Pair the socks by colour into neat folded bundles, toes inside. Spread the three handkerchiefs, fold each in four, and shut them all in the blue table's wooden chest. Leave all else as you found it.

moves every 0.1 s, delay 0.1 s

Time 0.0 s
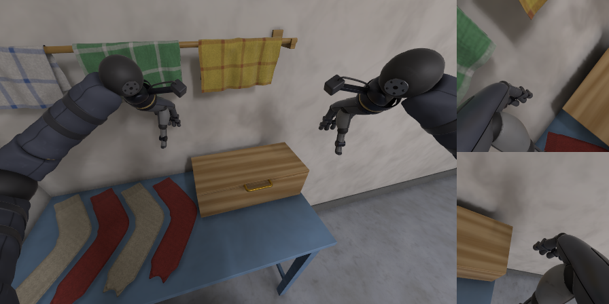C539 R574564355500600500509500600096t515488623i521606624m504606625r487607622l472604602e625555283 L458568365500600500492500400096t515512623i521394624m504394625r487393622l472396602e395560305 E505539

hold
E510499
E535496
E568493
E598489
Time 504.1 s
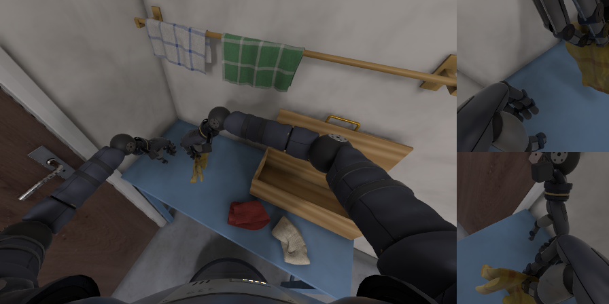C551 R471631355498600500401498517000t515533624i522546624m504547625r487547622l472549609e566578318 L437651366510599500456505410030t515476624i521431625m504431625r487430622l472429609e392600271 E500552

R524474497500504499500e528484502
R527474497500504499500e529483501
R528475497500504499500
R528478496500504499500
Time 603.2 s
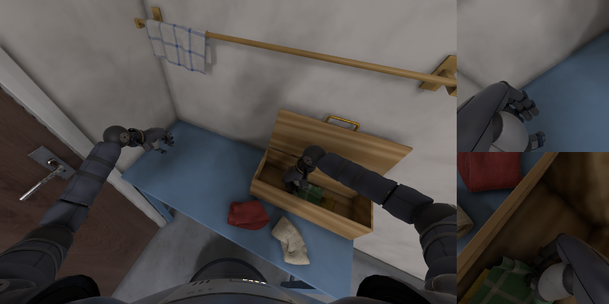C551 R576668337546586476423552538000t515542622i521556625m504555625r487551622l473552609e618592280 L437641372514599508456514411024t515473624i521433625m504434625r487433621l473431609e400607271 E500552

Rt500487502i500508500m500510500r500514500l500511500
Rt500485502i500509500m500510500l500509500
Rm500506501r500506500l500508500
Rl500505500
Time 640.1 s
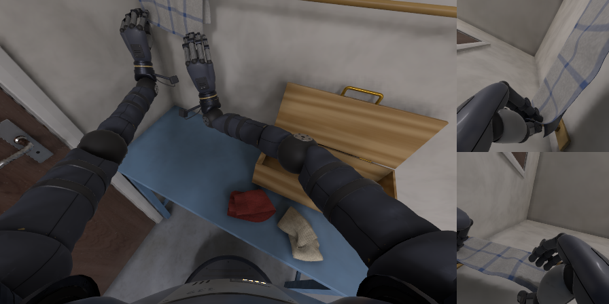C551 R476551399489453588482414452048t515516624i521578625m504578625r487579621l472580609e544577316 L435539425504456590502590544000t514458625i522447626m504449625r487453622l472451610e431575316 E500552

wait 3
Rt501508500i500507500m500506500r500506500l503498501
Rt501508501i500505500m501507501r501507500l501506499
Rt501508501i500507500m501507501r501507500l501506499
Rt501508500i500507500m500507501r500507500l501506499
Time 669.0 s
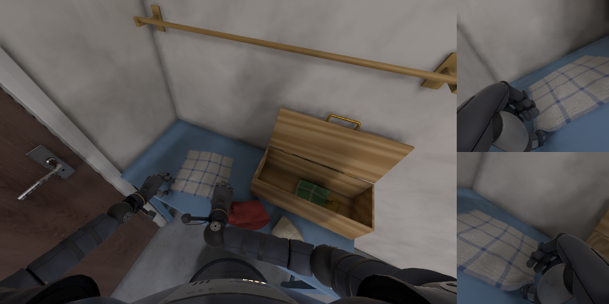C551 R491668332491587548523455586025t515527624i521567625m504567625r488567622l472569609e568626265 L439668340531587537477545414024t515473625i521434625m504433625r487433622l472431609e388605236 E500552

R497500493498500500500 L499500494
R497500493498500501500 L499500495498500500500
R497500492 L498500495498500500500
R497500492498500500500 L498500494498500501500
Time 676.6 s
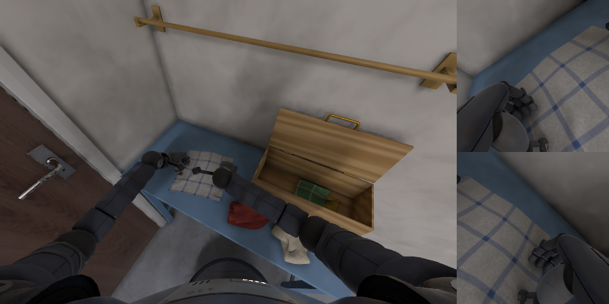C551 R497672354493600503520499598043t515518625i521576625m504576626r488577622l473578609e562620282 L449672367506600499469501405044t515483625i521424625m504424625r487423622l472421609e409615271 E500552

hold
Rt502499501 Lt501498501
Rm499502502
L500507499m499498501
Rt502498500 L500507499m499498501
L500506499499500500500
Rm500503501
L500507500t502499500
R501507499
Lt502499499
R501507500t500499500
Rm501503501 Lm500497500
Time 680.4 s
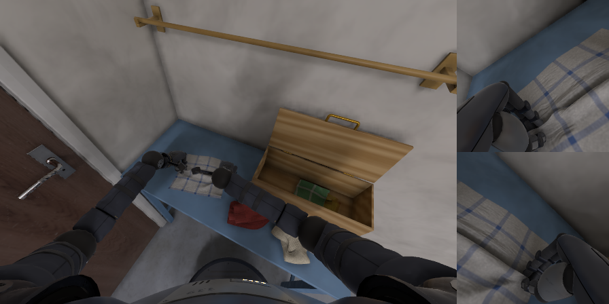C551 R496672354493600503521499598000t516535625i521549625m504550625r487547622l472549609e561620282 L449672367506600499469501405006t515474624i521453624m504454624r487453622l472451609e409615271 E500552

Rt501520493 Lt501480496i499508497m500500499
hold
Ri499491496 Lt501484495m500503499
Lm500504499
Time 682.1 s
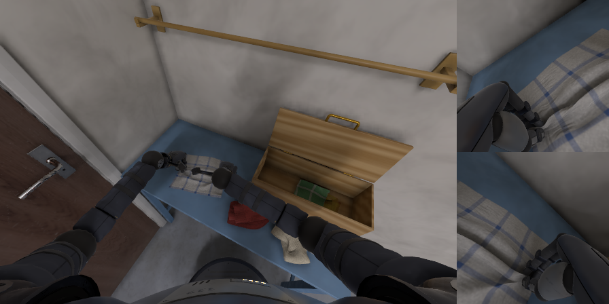C551 R497672354494600503520498598000t516537625i522551625m504551625r487547622l472549609e561620282 L449672367506600499469501405000t515468624i521455624m504454625r487453622l472451609e409615271 E500552

hold
L500508500
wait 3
R501503500 L500503500
R500499500 L500500500
R500498500 L500498501
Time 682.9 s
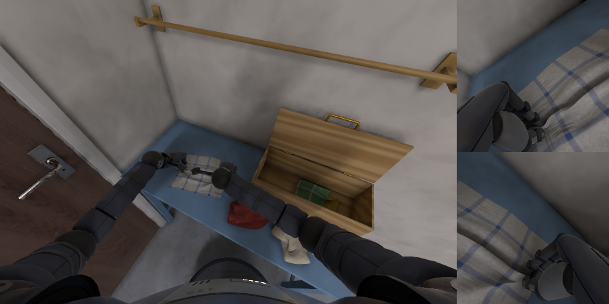C551 R497672353494600503521499598000t516537625i522551625m504551625r487547622l472549609e562620281 L450671366506600499469500405000t515468624i521455624m504454625r487453622l472451609e409614270 E500552

R500496499 L499496500
R501494499m500495498 L500493499
R500493500 L500492499t501483495
R500491500 L500492500
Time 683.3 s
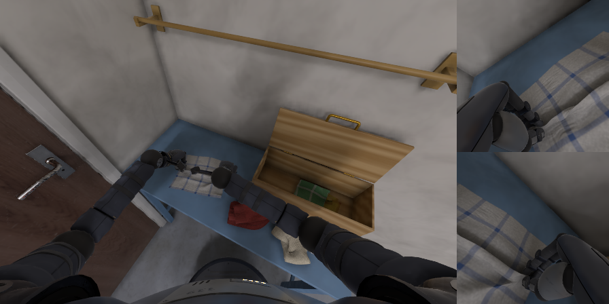C551 R497669353494600503521498598000t516537625i522551625m504551625r487547622l472549609e562620282 L449669366506600499469501405000t515468624i521455624m504454625r487453622l472451609e409614270 E500552

R500489500 L500490501
R500488500 L500487500m500504498
R500487500 L500487500
R500487500 L500487500
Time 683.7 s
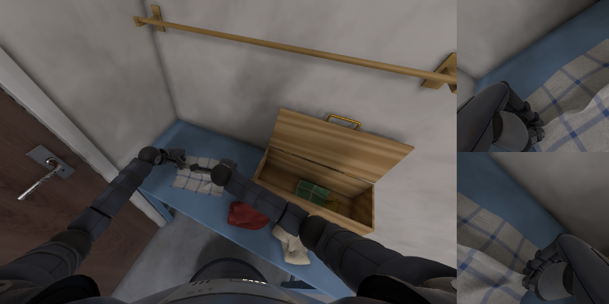C551 R497664353494600503521498598000t516537625i522551625m504551625r487547622l472549609e562619282 L449664366506600499469501405000t515468624i521454624m504454625r487453622l472451609e407613270 E500552

R500488500 L500488500t501483495
R500493500 L500492500
R500497500
hold
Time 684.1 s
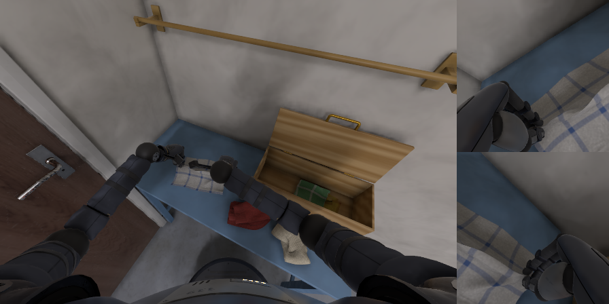C551 R497660353494600503521499598000t516537625i522551625m504551625r487547622l472549609e562619283 L449660366506600499469501405000t515468625i521454624m504454625r487453622l472451609e406612271 E500552

Lt501483494
hold
R500496499 L500496499
R500492498500500501500 L499492498499500499500
R500487496499500502500 L498487497
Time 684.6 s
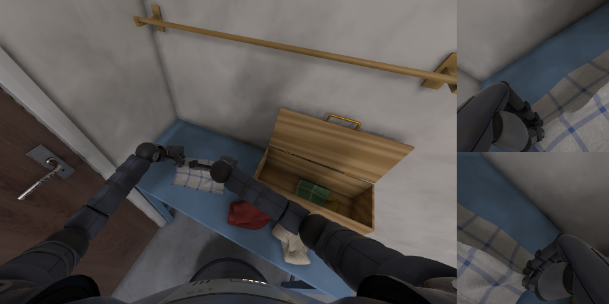C551 R497659352494600503521499598000t516537625i522551625m504551625r487547622l472549609e563619283 L449659365506600498469500405000t515468624i521454624m504454625r487453622l472451609e406612270 E500552

R500484495499501502500e503499503 L498484496499501499500
R500484494499501502500 L498484494498501499500
R499485493499500502500 L497485493498500499500
R498486492498500502500 L497486493498500499500
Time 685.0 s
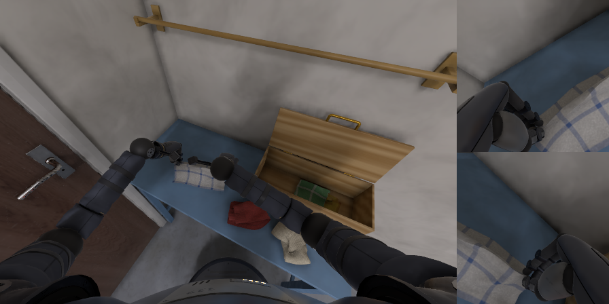C551 R496652350491600502521500598000t516537625i522551625m504551625r487547622l472549609e564618283 L448652363508600496469499405000t515468624i521454624m504454625r487453622l472451609e402610270 E500552

R498487491498500502500 L497487492497500499500
R498487490498500502500 L496487490497500499500
R498487489498500502500 L497487488497500498500
R497488487498500502500 L497489487497500499500
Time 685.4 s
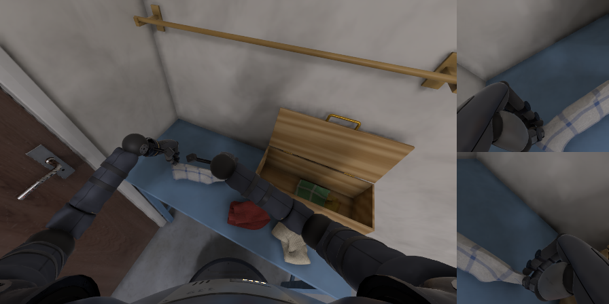C551 R495646346488599499521504598000t516537625i522551625m504551625r487547622l472549609e564619282 L447646359510599493469496405000t515468624i521454624m504454625r487453622l472451609e399608269 E500552

R496489486498500502500 L496490487497500499500
R496491486498500502500 L496490487
R496493486 L496492487498500500500
R496494488499500501500 L497494488
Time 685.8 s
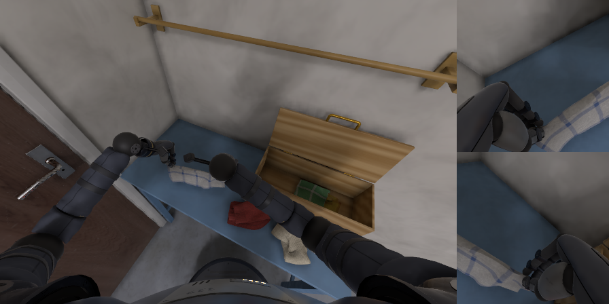C551 R494642340485599496521507597000t516537625i522551625m504551625r487547622l472549609e563620280 L445642353511599489469493405000t515468624i521454624m504454625r487453622l472451609e395606266 E500552

R497496492499500500500 L498496492498500500500
R499498496499500500500 L499498496
hold
hold
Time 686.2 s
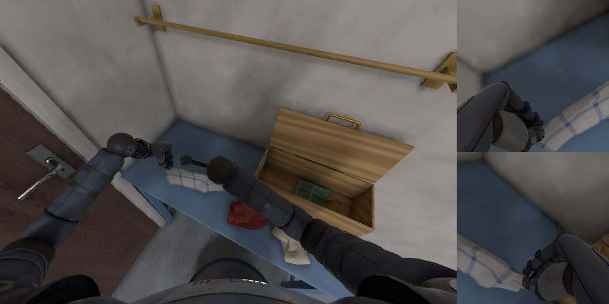C551 R493640337484599495521508597000t515537625i522551625m504551625r487547622l472549609e562620280 L444640350511599487469491405000t515468624i521454624m504454625r487453622l472451609e394605264 E500552

hold
hold
hold
hold
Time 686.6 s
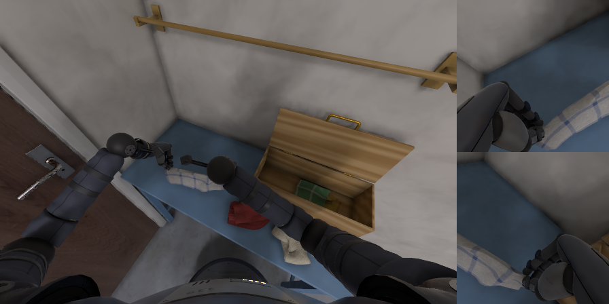C551 R493640337484599495521509597000t515537625i522551625m504551625r487547622l472549609e562620280 L444640350511599487469491405000t515468624i521454624m504454625r487453622l472451609e394605265 E500552

hold
hold
hold
hold
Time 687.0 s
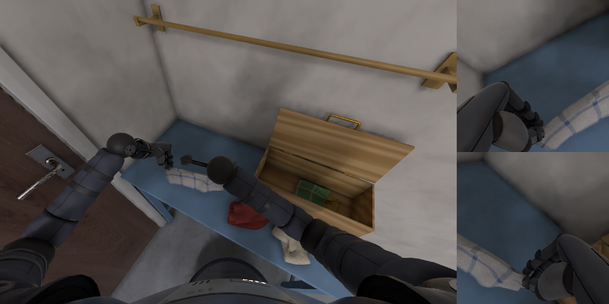C551 R493640337484599495521508597000t515537625i522551625m504551625r487547622l472549609e562620280 L444640350511599487469491405000t515468624i521454624m504454625r487453622l472451609e394605265 E500552

hold
hold
hold
hold
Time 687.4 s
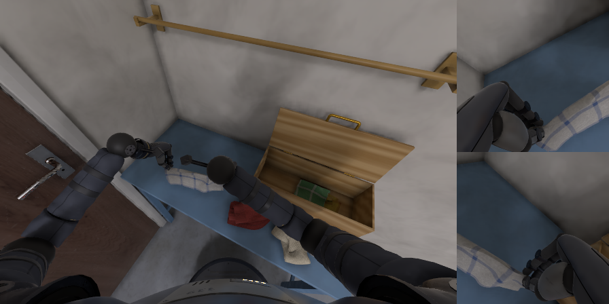C551 R493640337484599495521508597000t515537625i522551625m504551625r487547622l472549609e562620280 L444640350511599487469491405000t515468624i521454624m504454625r487453622l472451609e394605265 E500552

hold
hold
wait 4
R500503500498500500500 L500503500499500501500
R501507501497500500500e502498502 L500507501498500502500
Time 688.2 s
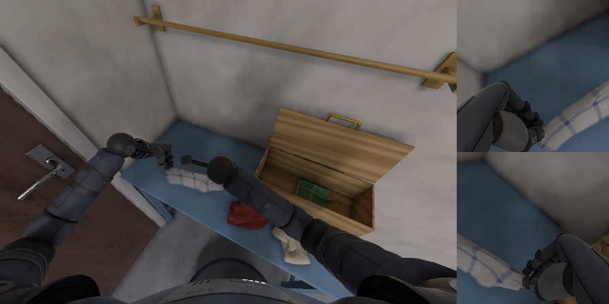C551 R493640337484599494521509597000t515537625i522551625m504551625r487547622l472549609e562620280 L444640350511599487469491405000t515468624i521454624m504454625r487453622l472451609e394606265 E500552

R501510503496500501500 L501510503497500502500
R502512506496500501500 L502511505496501501500
R503511509496500501500 L503511509496501501500
R503509511496500501500 L504509512497500501500
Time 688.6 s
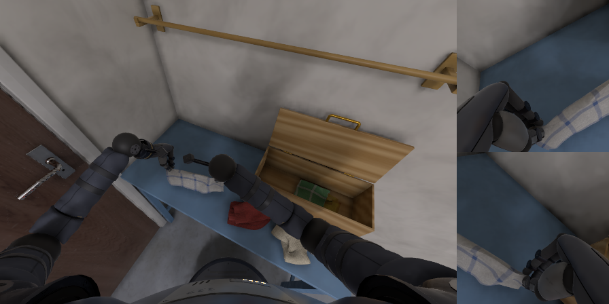C551 R493645338483598488521515597000t515537625i522551625m504551625r487547622l472549609e562620281 L445645352508598481468485406000t515468624i521454624m504454625r487453622l472451609e397606269 E500552

R504509513497500501500 L504509513497500501500
R504509513497500501500 L504509512497500502500
R504509512497500500500 L503509512497499502500
R503509512497500501500 L503509512497500501500
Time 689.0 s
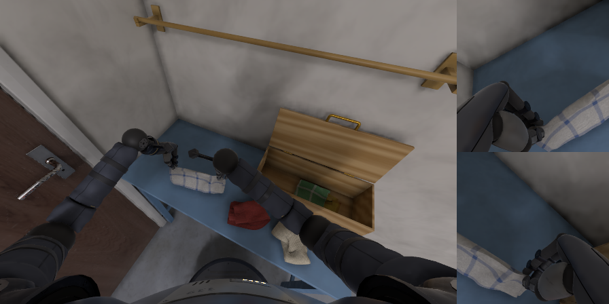C551 R495649343482597484521520596000t515537625i522551625m504551625r487547622l472549609e562619282 L446649356506597477469480407000t515468624i521454624m504454625r487453622l472451609e401607274 E500552

R503509512497500501500 L503509512497500501500
R503509511497500501500 L504509511497500501500
R504509511496500501500 L504509511497500501500
R504509511496500501500 L503509512497500502500
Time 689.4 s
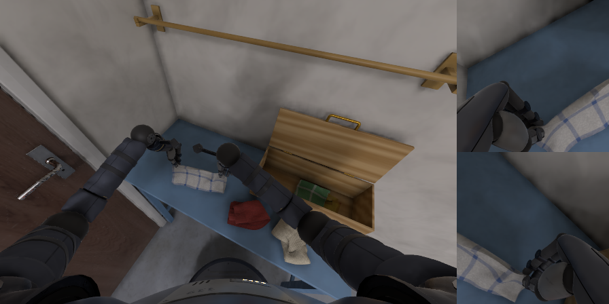C551 R496653349481596478520526594000t515537625i522551625m504551625r487547622l472549609e561617285 L448653362505596472469474408000t515468624i521454624m504454625r487453622l472451609e407607281 E500552

R503509512497500501500 L503509512497500502500
R503509512497500500500 L504509511497500501500
R504509511497500500500 L504509511497500501500
R504509512497500501500 L503509512497500501500
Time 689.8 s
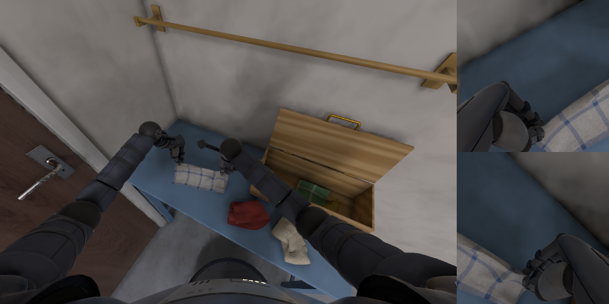C551 R497657354480594472520531593000t515537625i522551625m504551625r487547622l472549609e560615288 L449658367503594467470469410000t515468624i521454624m504454625r487453622l472451609e413605288 E500552

R503509512497500501500 L503508512497500501500
R503509512497500501500 L504508512497500501500
R504508512497500501500 L504509512497500502500
R504508512497501501500 L504509512497500502500
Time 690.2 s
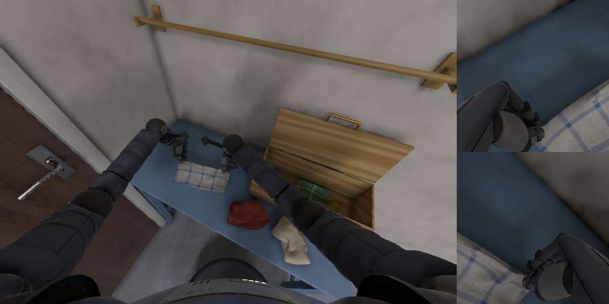C551 R499662359479592468520536591000t515538625i522551625m504551625r487547622l472549609e558613291 L451661372502592462470464412000t515468624i521454624m504454625r487453622l472451609e420603295 E500552

R503509512497501501500 L503508512498500501500
R503509511497500500500 L503508512498500501500
R503508511497500500500 L503509512497500501500
R503508512498500501500 L504509512497499501500
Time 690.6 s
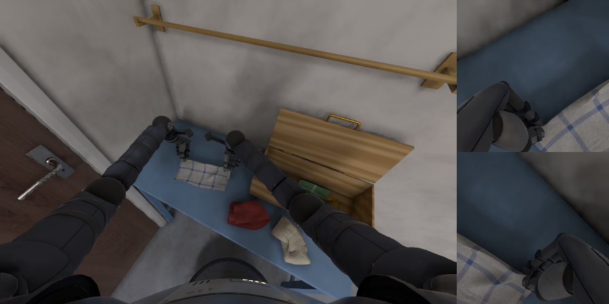C551 R500665364478590463520541589000t515538625i522551625m504551625r487547622l472549609e555609296 L452665378500590457471459413000t515468624i521454624m504454625r487453622l472451609e428598302 E500552

R503507510498500501500e499491510 L503507509
R503505506e501492509 L502504506499500501500
R502502503e501496504 L501502503
hold
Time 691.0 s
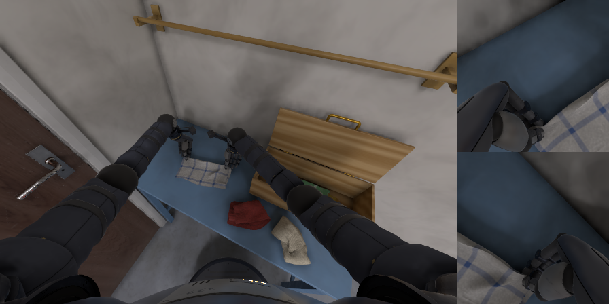C551 R501668368477589461519544588000t515538625i522551625m504551625r487547622l472549609e554606299 L453668381499589454472456415000t515468624i521454624m504454625r487453622l472451609e434594307 E500552

hold
hold
hold
Ri498491497m501496498 Lt501483495
Rt501511496i498497498m500500499r500505500l499504501 Lt501488496i500501499m500498499r500495500l499495500
